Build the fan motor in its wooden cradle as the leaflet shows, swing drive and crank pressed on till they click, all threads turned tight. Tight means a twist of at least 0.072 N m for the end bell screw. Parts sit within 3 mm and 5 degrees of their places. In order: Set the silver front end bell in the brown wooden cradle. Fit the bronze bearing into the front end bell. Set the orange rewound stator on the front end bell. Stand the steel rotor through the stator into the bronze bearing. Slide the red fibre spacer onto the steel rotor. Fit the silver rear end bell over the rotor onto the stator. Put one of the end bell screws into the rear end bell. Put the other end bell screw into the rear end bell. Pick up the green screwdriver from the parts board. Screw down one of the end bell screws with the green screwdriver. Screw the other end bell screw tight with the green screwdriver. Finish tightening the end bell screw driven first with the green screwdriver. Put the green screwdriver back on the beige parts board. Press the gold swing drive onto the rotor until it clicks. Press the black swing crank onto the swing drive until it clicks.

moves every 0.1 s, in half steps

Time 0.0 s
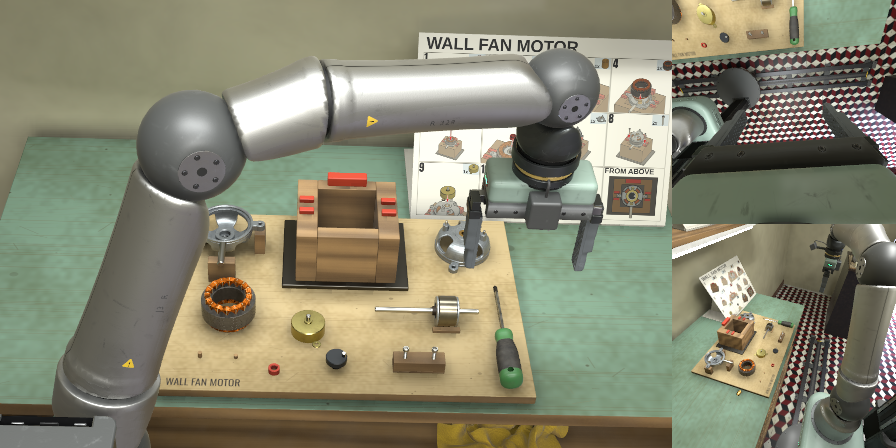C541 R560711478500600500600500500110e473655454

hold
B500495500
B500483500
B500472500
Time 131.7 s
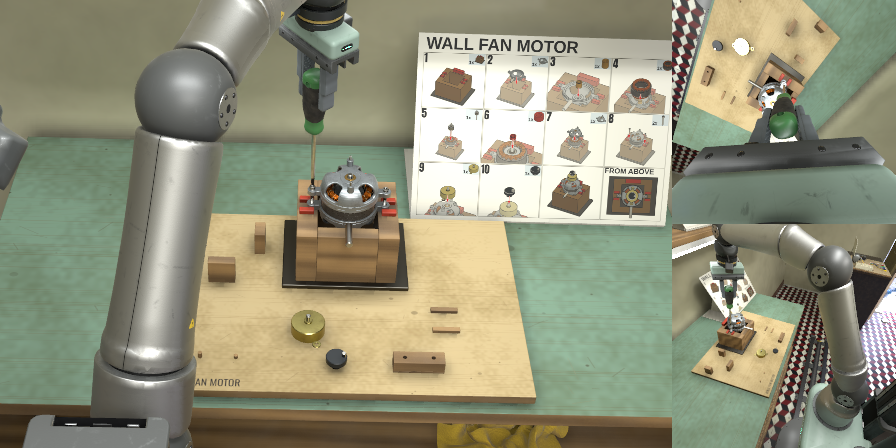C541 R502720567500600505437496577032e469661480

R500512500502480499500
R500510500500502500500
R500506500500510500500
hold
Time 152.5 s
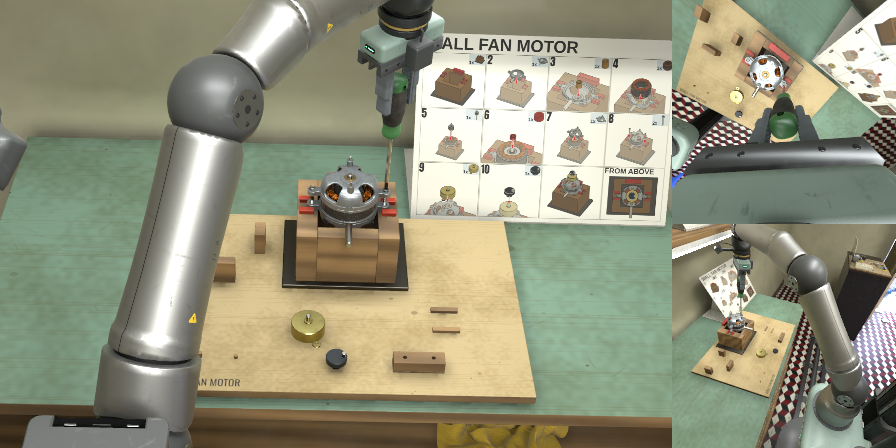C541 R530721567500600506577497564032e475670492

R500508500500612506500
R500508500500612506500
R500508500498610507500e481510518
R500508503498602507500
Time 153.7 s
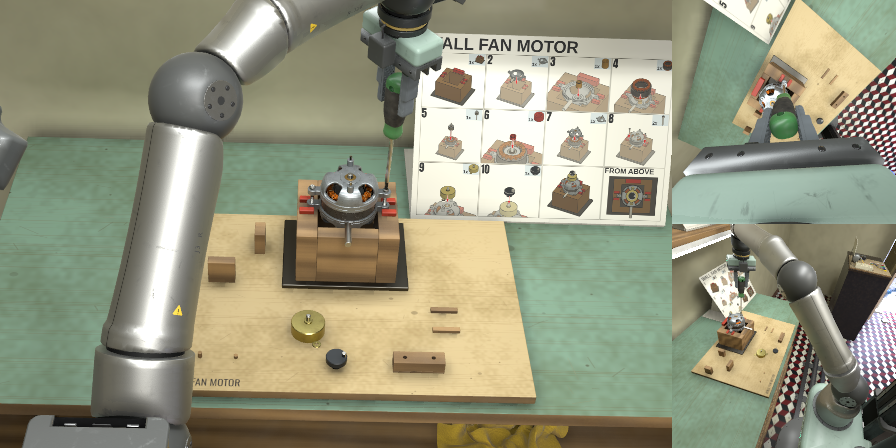C541 R530721567500600505561505421032e470672497

hold
R498508501500508500500
R498508501498536501500
R498508501498566504500
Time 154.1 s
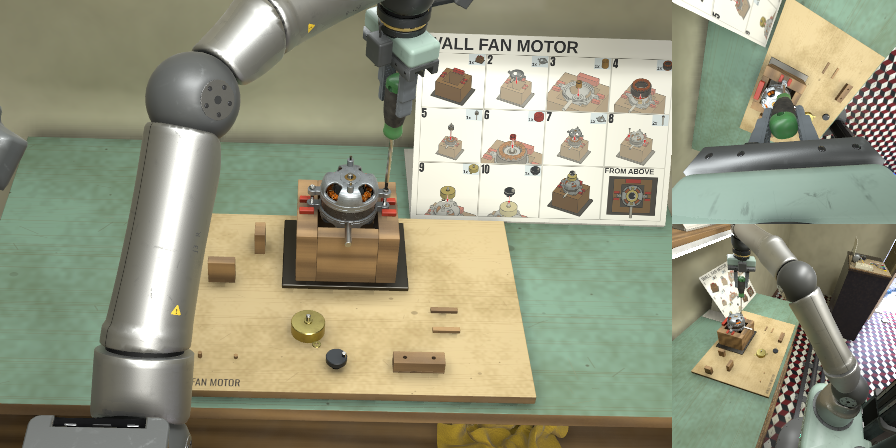C541 R529721567500600506545505411032e469672497

R501508502498574504500e487514516
R500508500498570504500
R498508501498560504500
R498508501500550503500
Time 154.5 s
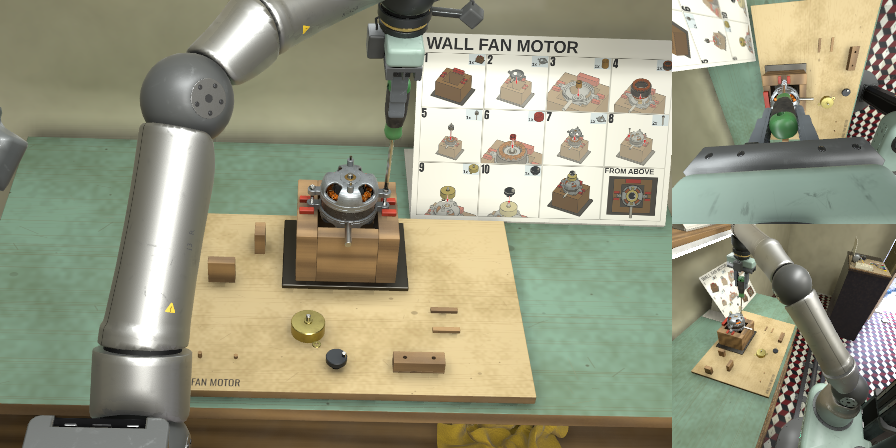C541 R530721567500600506499506400032e467674500

R498508501498540501500
R498508501498530501500
R500508500498518501500
hold
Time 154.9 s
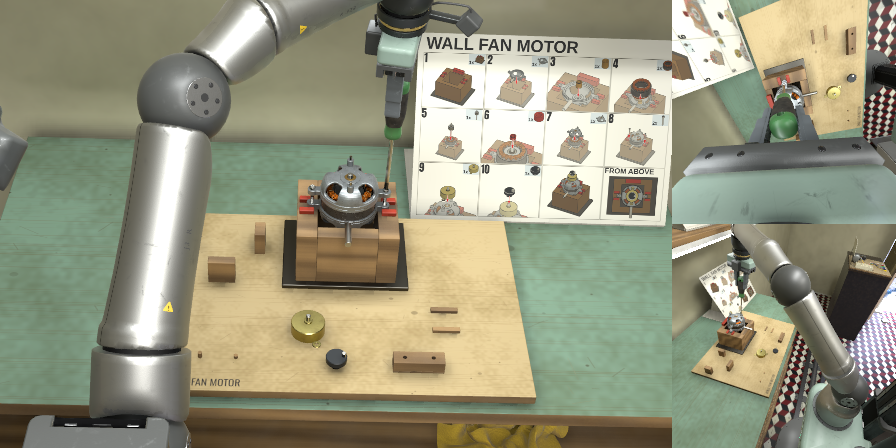C541 R529721567500600506481506402032e466675500

hold
R501506502498494501500
R501502502498486501500
R500496500499490498500
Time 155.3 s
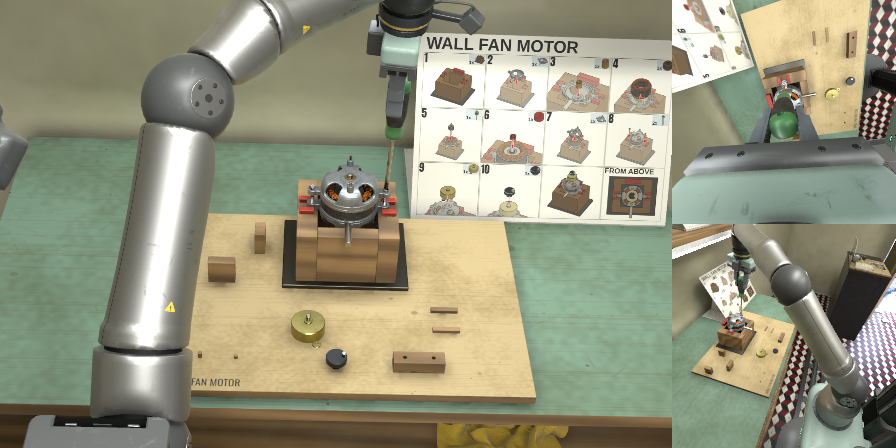C541 R530721567499600505486505401032e467675500

R497490500499490498500
R498490501500458497500
R501496502500422497500
R502500499502406496500
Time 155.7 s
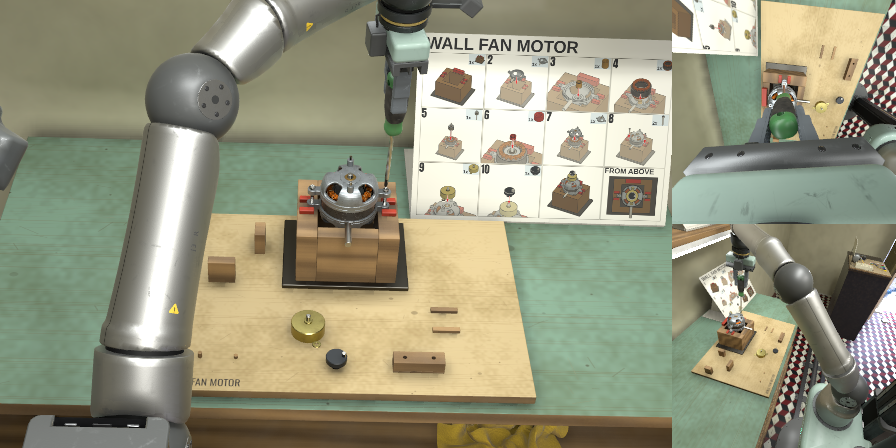C541 R530720567500600505527505404032e468674499

R500500500500404494500e506492492
R500500500500404494500
R498500501499402496500
R502498499500402494500
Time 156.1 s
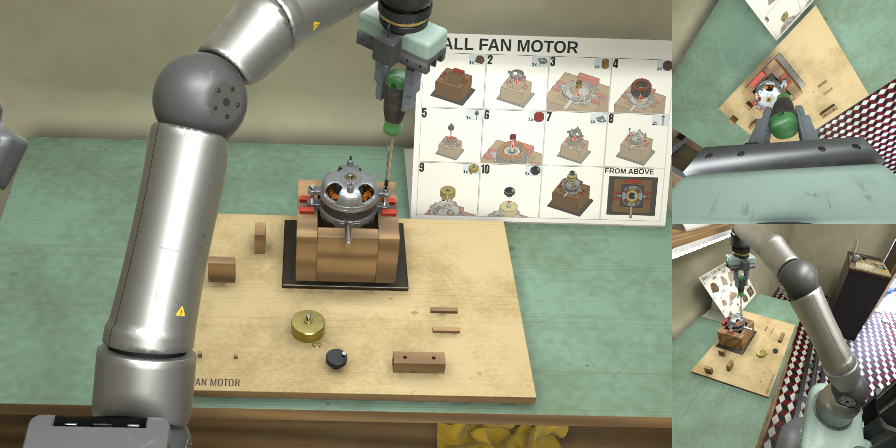C541 R529720567500600505580503440032e471672497

R500500500500410494500
R500508500500444497500
R500512500
R500510500500504500500
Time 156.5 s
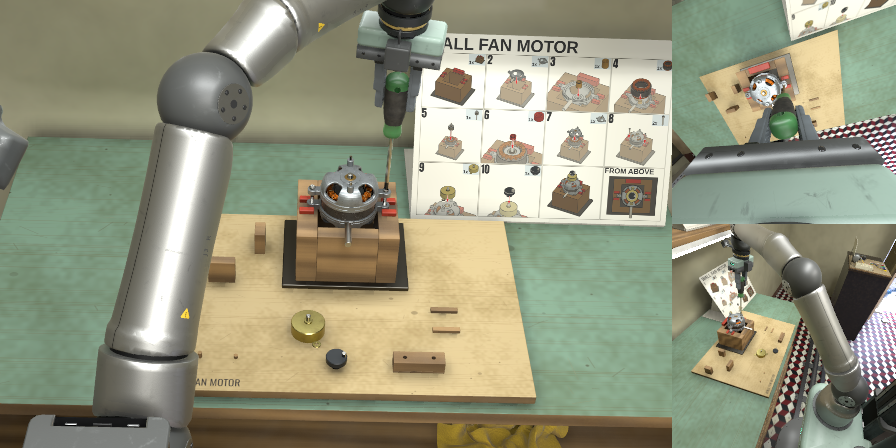C541 R530721567500600505598501480032e472671495

R500508500500512500500
hold
hold
R500508500500544503500
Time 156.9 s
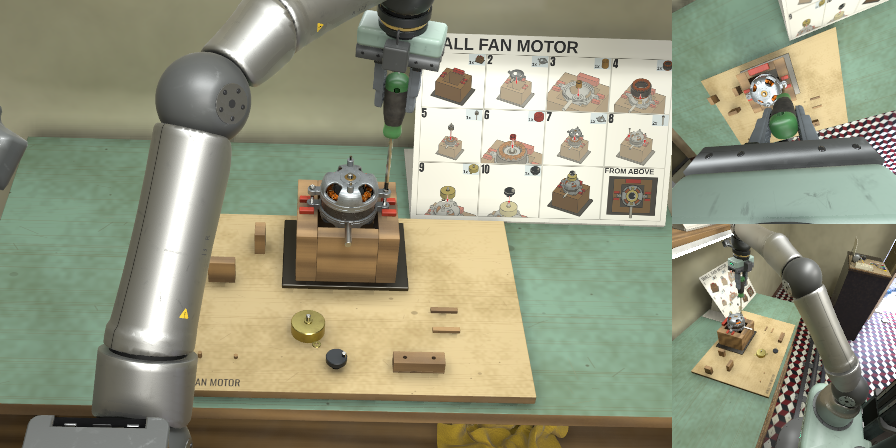C541 R530721567500600506597502476032e472671495

R500508500498588504500e484510516
R498508501497602505500e483514520
R498508501497602505500e484512519
R500506500500594506500e486510514
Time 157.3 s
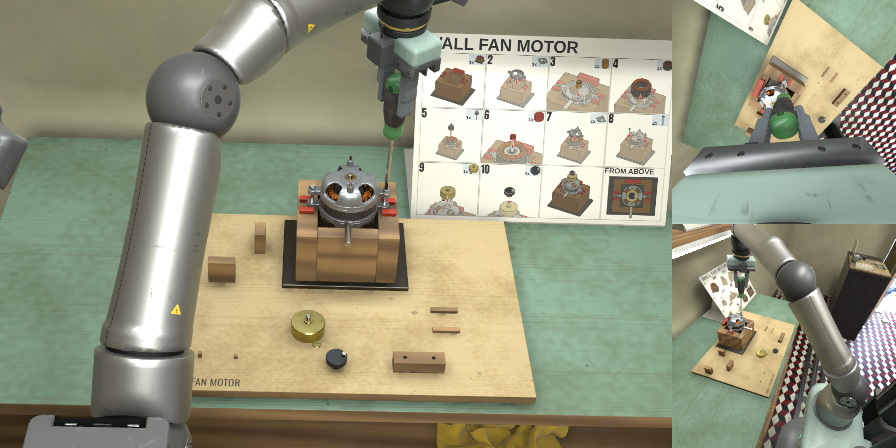C541 R529721567500600505553505415033e469673498

R500506500500586506500
R500506500498580504500
R500506500498566504500
R500506500500554503500
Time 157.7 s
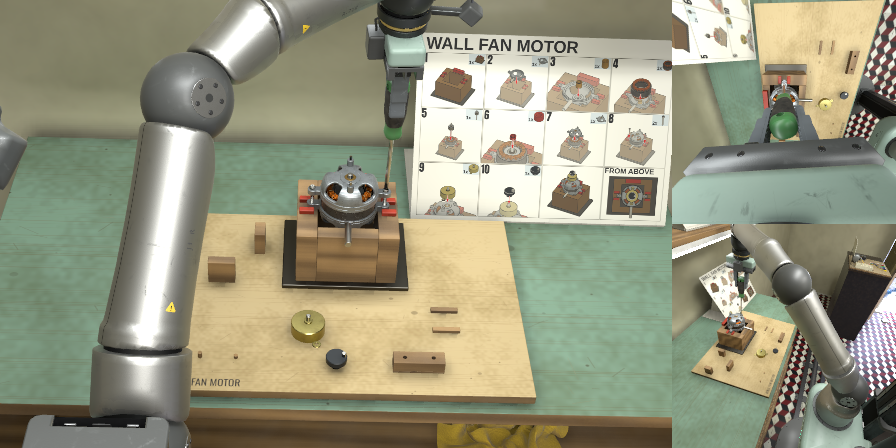C541 R529721567500600505505505400033e467674500

R500506500500542503500
R500506500498528501500
hold
hold
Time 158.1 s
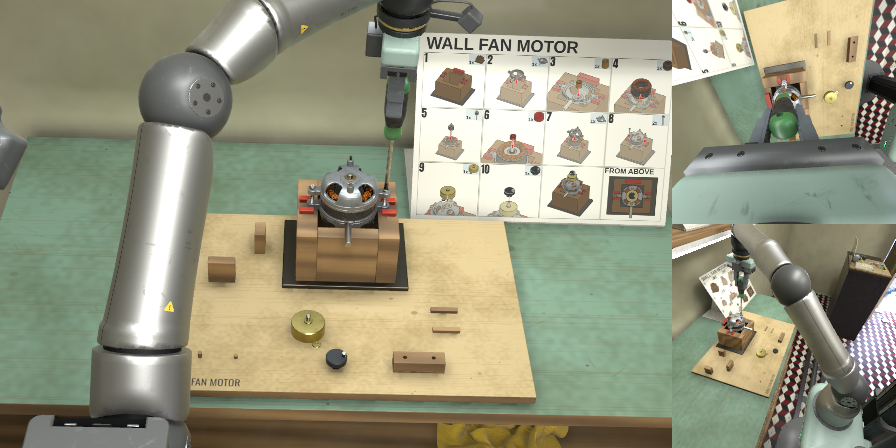C541 R529721567500600505491505401032e466675500

R500504500500498500500
R500500500500492500500
R500494500500494500500
R500486500500490500500
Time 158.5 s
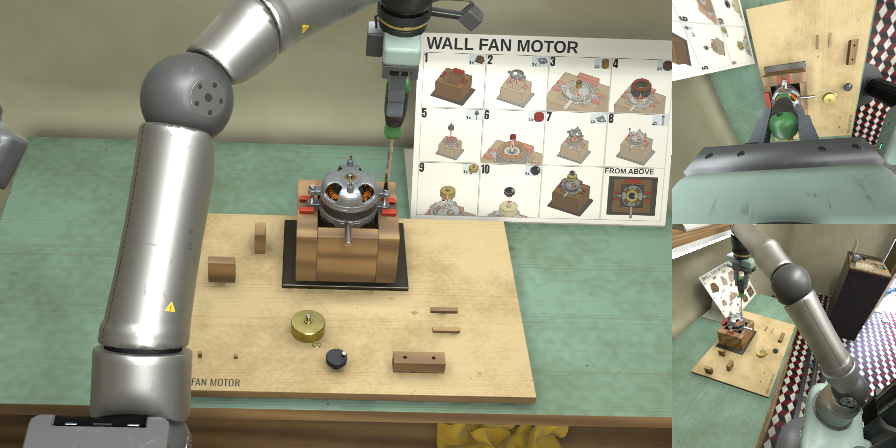C541 R529721567500600505496505400032e467674500

R500484500500452497500
R502484499500420494500
R505474496503446497500
R509470489508492501500
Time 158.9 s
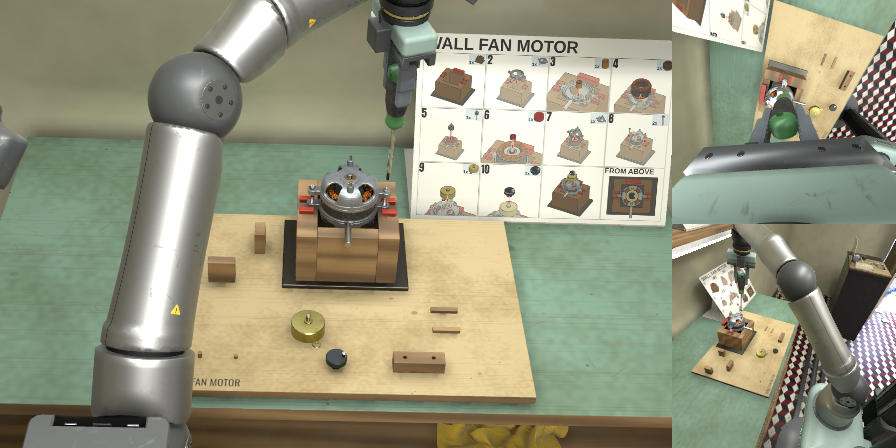C541 R530716567500600507534507406032e469673498

R520502478518524503500e483472467
R529538466529540507500e471460454
R533556459533544509500
R535560458535546510500
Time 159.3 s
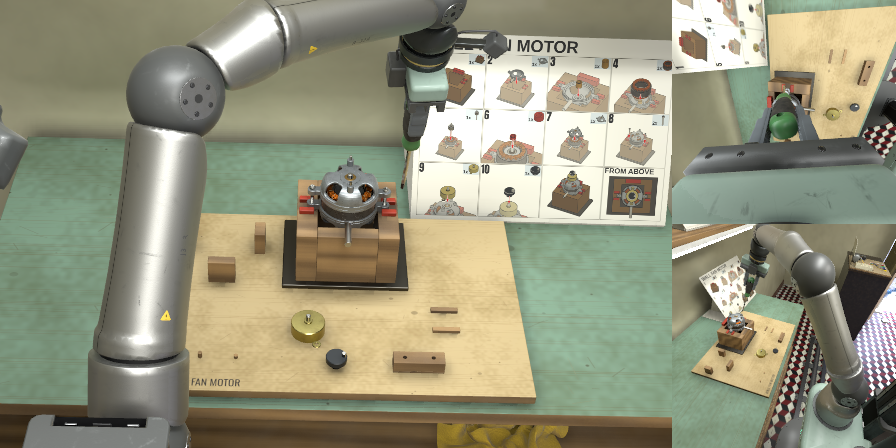C541 R537724559499596529505529404032e465665488

R535560460534544516500
R536558459534542519500
R536558456532542520500
R534558456532540523500
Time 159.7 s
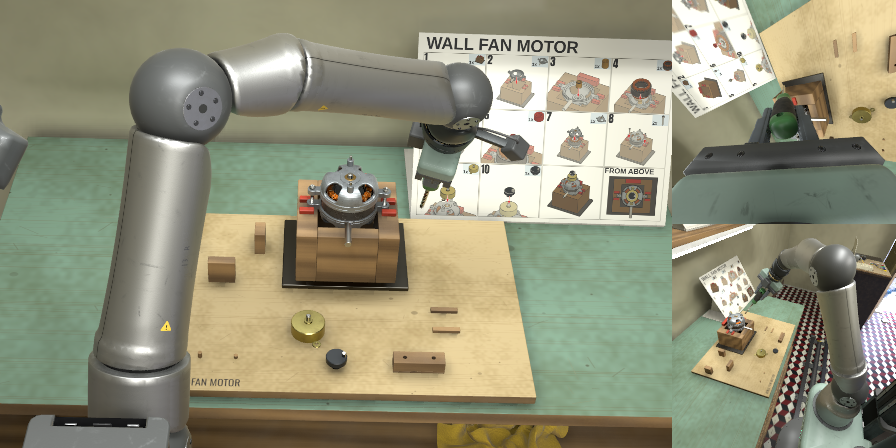C541 R544738550500585553469550419032e468660479

R535558458533538527500
R535558458534536529500
R535556458533534530500
R535556458534532531500e554524517
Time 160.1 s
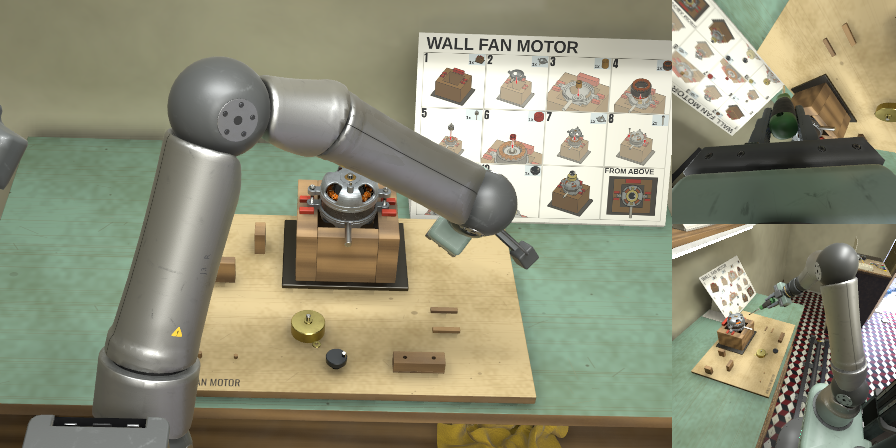C541 R552750540500568573438557446032e477661477

R535556458535530536500
R536556456535528539500
R536554456535526539500
R535554458533524540500
